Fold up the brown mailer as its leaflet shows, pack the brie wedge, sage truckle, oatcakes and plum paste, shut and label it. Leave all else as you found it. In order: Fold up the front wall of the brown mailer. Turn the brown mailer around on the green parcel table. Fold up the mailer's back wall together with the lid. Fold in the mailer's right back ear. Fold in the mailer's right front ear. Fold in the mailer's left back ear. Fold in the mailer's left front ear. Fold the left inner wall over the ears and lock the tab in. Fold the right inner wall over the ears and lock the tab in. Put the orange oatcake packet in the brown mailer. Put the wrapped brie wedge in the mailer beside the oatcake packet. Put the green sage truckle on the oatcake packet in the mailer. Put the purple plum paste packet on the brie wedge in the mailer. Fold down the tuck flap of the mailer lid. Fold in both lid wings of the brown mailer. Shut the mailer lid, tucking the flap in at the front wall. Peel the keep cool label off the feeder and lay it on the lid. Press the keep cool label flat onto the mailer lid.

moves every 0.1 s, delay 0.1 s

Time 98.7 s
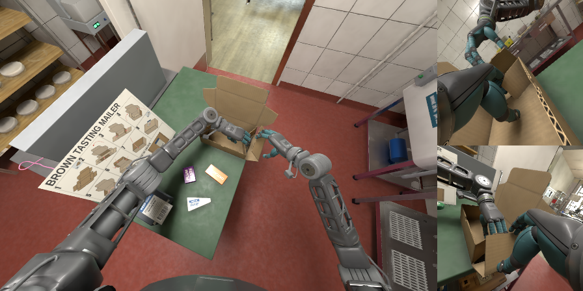C566 R550652316462590523468464587074t515502624i521591625m504592625r487591621e605638202 L529674330539592497415537537046t515484624i521422625m504423625r487427622e439622273 E505566

R527521490503501504500t500504500i500496500m500495500r500496500
R526526489506503507500t500501500i500499500m500500501r500495500
R519532490506504507500t500506500i500497500m500500501
R512534494505503505500t500506500r500497500
R501521499503501503500t500507500i500495500m500498500r500496500
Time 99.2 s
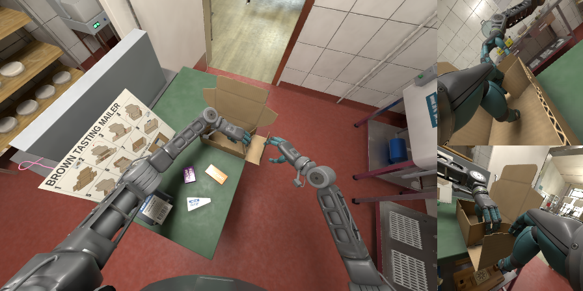C566 R561662313456584530474456586063t515508624i521586625m504586625r488584621e608636191 L529674330539592497415537537046t515484624i521422625m504423625r487428622e439622273 E505566

R492503503t500499500i500499500m500499500r500502500 Li500501500
R487491505500498498500i500499500m500499500 L500506498t501492499i500506499m500503499
R486489507500495495500 L499507498t501480497i500513498m500507499
R486489508500493493500i499499500 L498506499t503470492i500518496m500509498
R486489509500492492500 L498503500t502477493i500513497
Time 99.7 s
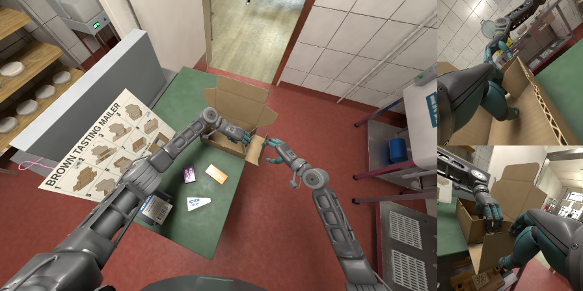C566 R559664315455583532472453584060t515510624i522585625m504584625r487585621e607637192 L528675330538592497415537537033t515475623i521428624m504426624r487428622e440622273 E505566

R485490510500491492500 L497501502t502482494i500513497m500510498r500506500
R485492510501490492500i500498500 L497501502t500492498m500509499r500509500
R485494510501490492500i500499500m500502500 L497501501t500501502i500504500m500506500r500510499
R484495510500491492500m501503500 L497502501t500500501i500505500m500504501r500508499
R488497508500494495500 L496502501m500503501r500506500
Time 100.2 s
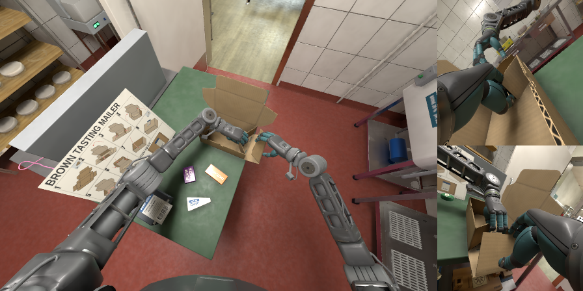C566 R552660319463589527453457577059t515510624i521584625m504583625r487585621e609636204 L527676330539592497415537537000t517453618i521443622m504439622r487436622e440622273 E505566

R494499504500497498500m500501500 L496502502t500502502i500502501m500502501r500505500
L496502501t500499500i500504499m500502500
Lt500496498i500505498
Rm500499500 Lt501494498
Lt501492497i499508498m500504499r500503500
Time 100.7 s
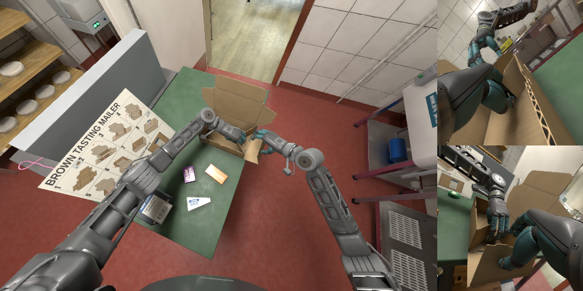C566 R549659321466591524446460574061t515509624i521584625m504585625r487585621e609636209 L526676331539592497415537537000t516455619i521445623m504443623r487442622e439622273 E505566

R503498499
R519490491t500502500 L500502500t500498500i499505499m500501500r500501500
R537482483 L500504500t500507503i500499500m500496502r500496500
R549484477 L501506500t499514504i501494501m500493502r500493500
R552493476t500501500e522479468 L501506499t499512504i501494501m500494502r500495500
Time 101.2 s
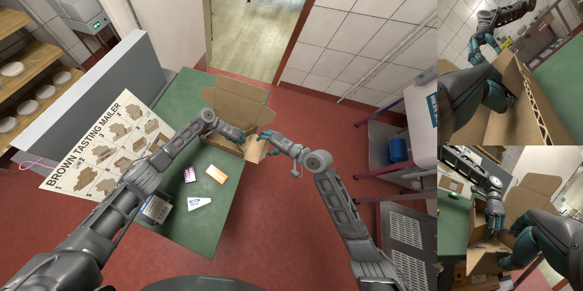C566 R556655318466591525446460574060t515509624i521584625m504584625r487585621e614632205 L525677331539592497415537537000t516455620i520445624m504444623r487444622e440622273 E505566

R551504476500500502500t500499500e512486466 L500506499t499513504i501494501r500495500
R548514478502501505500t500499500e500496466 Lt499515505r500495501
R537532482504504510500e480514469 Lt500518505i500498501r500495501
R522548488507506514500e461529477 Lt500520506r500495501
R503557495507506515500 Lt499522505
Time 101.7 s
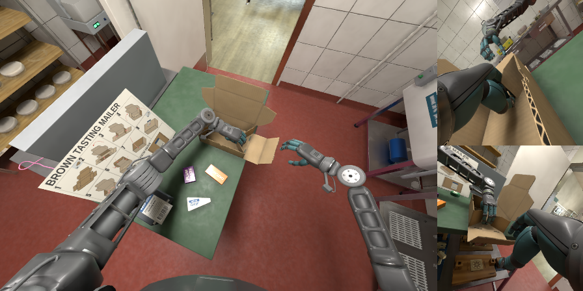C566 R580659307460587528451454574060t515509624i521584625m504584625r487585621e617628188 L526677331539592497415538537004t516457621i522437626m504439625r488440621e440622273 E505566

R490553502506505512500 Lt500524506i499501500r499495502
R481539507503503507500 Lt499525505
R480524509501501502500 Lt499526505i500502499r499501500
R487511506 Lt498527504r500503499
R495504502500500499500 Lt498529504r500504499
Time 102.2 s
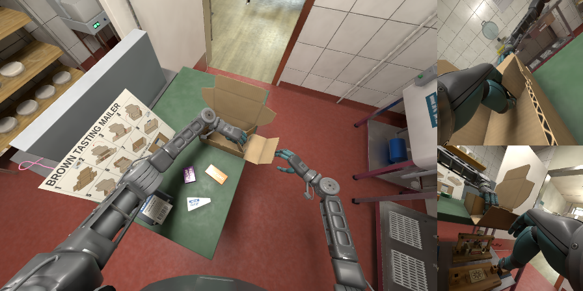C566 R576681308448576538466440572060t515509624i521584625m504584625r487585621e598642188 L526677331540592497415538537007t516460622i521438626m504439625r487435623e440622273 E505566

Lt497530504
Lt497531504
Lt497532504r500502500
Lt496532503
Lt496533503r501500500
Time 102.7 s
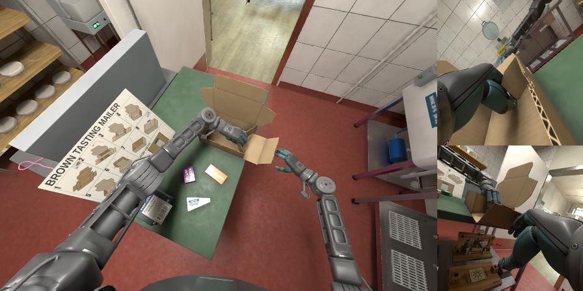C566 R575682309448577538465440572060t515509624i521584625m504584625r487585621e597642188 L527676331540592497415538537009t517463624i521439625m504439625r487439622e440622273 E505566

Lt495533502r500499500
R496500501 Lt495534502
R488499505 L494510500t495535502
R480497509 L494509500t497520503r500505500
R476496511 Lt499503501i500502500m500502500r500506500
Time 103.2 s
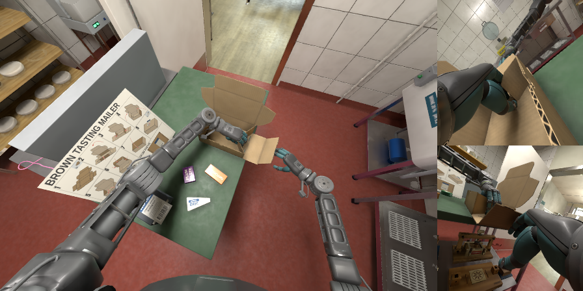C566 R572681310448577538465440573060t515509624i521584625m504584625r487585621e597642189 L527676331540592497415538537011t516465623i521439625m504439625r487438622e440622273 E505566

R477494510 L494509501t500495499i500505499m500503499
R483487507i500501500 Lt500494498i500506498m500503498
R487479505 Lt501500500i500503499m500502499
R488476504499499498500e515493503 Lt500503502r500502500
R487476505498499496500i501504500e520491506 Lt500506503i500499501m500500501
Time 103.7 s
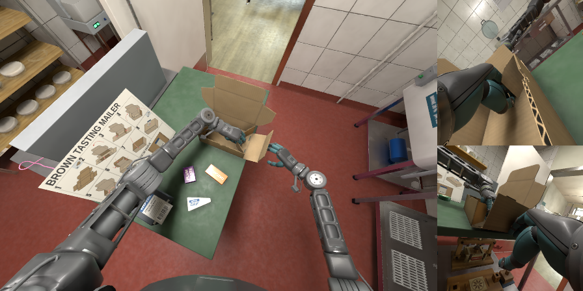C566 R563675314449577538465441573059t515509624i520582625m504584625r487585621e597643191 L525677331539592497415537537000t516456620i521443624m504442624r487444622e440622273 E505566

R486477507497498495500e520490510 Lt500507503i500499501
R484479508497497494500
R482481509497496493500i502505501 Lt500507502r500501500
R481483509496495492500
R479485511497494491500 Lt500508502
